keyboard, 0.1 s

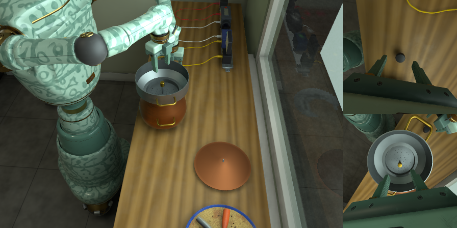R -42 769 928, 1 100 -1, 68 0 73, 55. L -3 978 1153, 0 100 1, 98 0 -18, 68. Base. Camera 1068, 0 75 66, 100 0 0

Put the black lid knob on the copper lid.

L> f7 s4
